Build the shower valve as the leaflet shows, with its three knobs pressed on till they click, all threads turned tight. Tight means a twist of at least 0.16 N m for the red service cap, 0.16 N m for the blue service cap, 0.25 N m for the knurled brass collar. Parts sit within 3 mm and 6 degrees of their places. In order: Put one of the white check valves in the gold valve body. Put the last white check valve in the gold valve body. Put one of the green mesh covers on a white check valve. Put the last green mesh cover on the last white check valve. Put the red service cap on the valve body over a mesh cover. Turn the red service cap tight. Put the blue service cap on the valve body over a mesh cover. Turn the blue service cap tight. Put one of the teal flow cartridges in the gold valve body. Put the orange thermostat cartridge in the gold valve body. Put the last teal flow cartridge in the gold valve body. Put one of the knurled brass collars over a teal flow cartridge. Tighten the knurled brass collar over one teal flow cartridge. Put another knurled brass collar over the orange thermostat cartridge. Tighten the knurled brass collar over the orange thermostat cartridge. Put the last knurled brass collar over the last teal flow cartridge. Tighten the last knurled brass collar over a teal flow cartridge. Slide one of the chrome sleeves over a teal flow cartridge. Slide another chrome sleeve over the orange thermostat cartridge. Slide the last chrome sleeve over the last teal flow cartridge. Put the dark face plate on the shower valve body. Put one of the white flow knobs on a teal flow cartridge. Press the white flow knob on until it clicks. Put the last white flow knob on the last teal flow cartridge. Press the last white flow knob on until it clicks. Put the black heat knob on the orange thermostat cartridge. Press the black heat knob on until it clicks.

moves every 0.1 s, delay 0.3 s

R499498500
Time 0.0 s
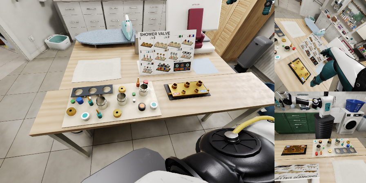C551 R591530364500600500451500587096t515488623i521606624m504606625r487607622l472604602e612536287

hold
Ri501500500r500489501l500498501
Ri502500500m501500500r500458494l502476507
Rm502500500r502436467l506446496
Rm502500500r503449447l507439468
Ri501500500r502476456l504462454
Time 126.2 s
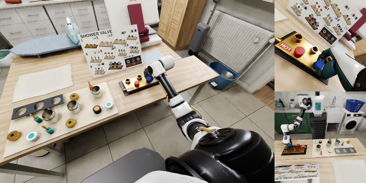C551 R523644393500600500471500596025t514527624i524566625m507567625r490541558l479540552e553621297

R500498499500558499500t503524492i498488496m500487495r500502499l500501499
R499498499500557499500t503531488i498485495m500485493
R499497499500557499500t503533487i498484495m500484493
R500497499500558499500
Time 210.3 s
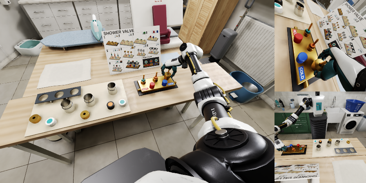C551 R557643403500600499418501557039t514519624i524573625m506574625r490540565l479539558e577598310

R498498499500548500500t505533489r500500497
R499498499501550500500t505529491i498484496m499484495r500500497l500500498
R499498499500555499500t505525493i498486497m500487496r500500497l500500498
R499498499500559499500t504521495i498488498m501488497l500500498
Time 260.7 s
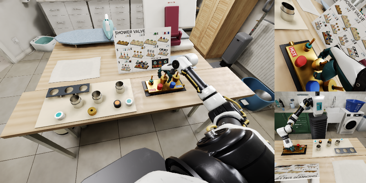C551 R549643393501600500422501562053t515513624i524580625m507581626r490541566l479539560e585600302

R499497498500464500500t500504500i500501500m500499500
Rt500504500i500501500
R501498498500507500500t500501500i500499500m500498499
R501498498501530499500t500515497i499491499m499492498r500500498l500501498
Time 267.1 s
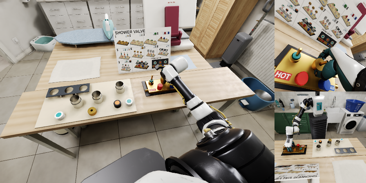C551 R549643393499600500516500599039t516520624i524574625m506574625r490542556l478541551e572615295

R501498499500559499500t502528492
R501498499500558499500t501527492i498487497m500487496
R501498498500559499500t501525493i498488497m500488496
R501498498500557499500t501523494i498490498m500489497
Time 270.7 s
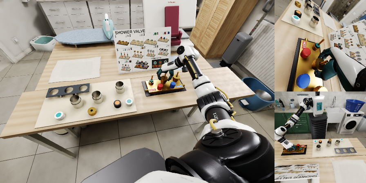C551 R550643393501600499409501542039t515522624i524576625m506575625r490540564l479539558e581599307

R499498499501546500500
R499498499501549500500t504532489r500500497l500500498
R499498499501552500500t503530491i498484497m500484495l500500498
R499498500501556500500t502525493i498485497m500486496r499501497l500500498
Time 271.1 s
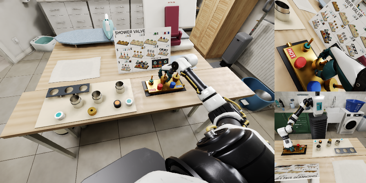C551 R549643393500600499450501587038t515522624i524575625m505574625r491540561l479540555e587604297

R500498500501558499500t502522494i498487497m501488496l500501498
R500498500500559499500t502520495i498489498m501489497
R500498499500558499500t501518496i498490498m500491497r500501499l500501499
R500498499500557499500r500501499l500501499
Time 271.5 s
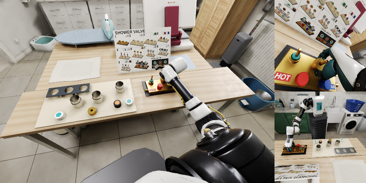C551 R549644394500600500519500598038t515521624i524575625m506574625r490541558l479540552e571616296

R500498499500557499500t502522495i499489498m499490497
R500498499500557499500t502527492i499487497m500487496r500501499
R501498499500558499500t503531491i498485497m500486496r500502499
R501498499500555499500
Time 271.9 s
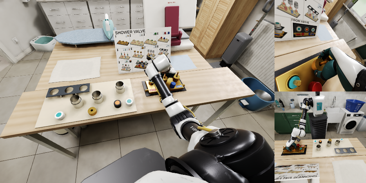C551 R550644393499600500582501557039t515520624i524574625m506574625r490542557l478541551e547618303

R501497499500551499500
R501497498500546499500t503526493i499488497m499488496
R501497498501531500500t501511498i500495499m500495499
Rt500499500i500501500m500501500
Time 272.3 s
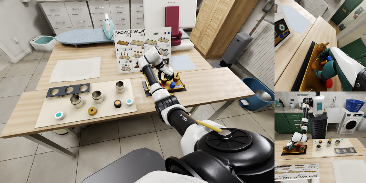C551 R550644393500600500599500487038t515520624i524574625m506573625r490543556l478542551e533605317

R501498498500491500500t500497500i500503500m500503500
R500498498500473500500t501496500i500505500m500505500
R500499498500460500500t501495500i500506500m500506500r500499502l500500502
R500498498500452500500t501495500r500497504l500499503
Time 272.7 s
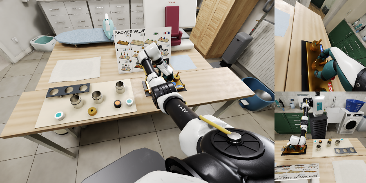C551 R550643393500600500593500464043t514517625i524575625m506574626r490543556l478542551e530598321

R500499499500446500500t500498500r500498504l501498506
R500498499500444500500r500498507
R499498499500442500500t500501500l500500503
R499498499500442500500r500500504l500500502
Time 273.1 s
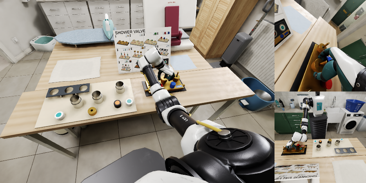C551 R550643393500600500597500524053t515512624i524580625m506580626r490541559l478540554e539613310

R499498499500443500500r500500502l500500502
R500498499500444500500r500500502l501499502
R500498499500444501500
R499499499500443501500
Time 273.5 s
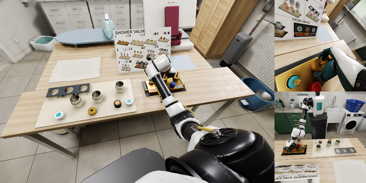C551 R550644394501600499553500585053t515513624i524581625m506580626r490540565l478540558e558619298

R499498499500444501500
R500497499500447501500
R500497499500452501500
R500498500500454501500
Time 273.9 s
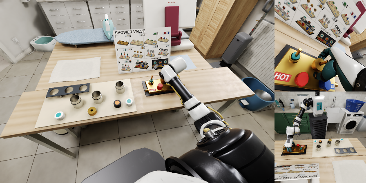C551 R549644393502600500481500598053t515513624i524581625m506580626r490540566l479539559e581610295

R500498500499455501500
R501498500499455501500t500505500i500495500m500495500
R501497500500453501500
R500498500500453500500t500505500i500495500m500495500
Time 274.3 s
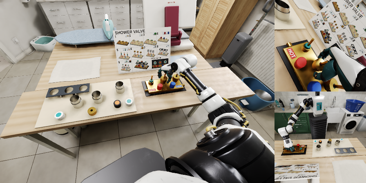C551 R549644393501600500427501568053t515513624i524581625m506580626r490540566l479539559e586601301

R498497498500464500500t500504500i499500500m500499500
R498498497500482500500t500504500
Rt500502500i500498500m500498500
Rt501516497i500491499m500491498r500500498l500500499
